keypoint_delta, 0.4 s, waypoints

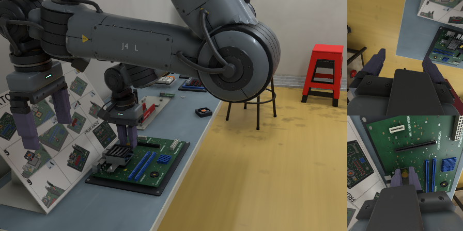R -159 499 883, 0 100 0, 94 0 -33, 21. L -252 285 571, 0 100 0, 27 0 96, 94. Base. Camera 550, -2 42 91, 100 5 0

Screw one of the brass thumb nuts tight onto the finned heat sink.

R499500499491501503508501497 L500500500 B500500501
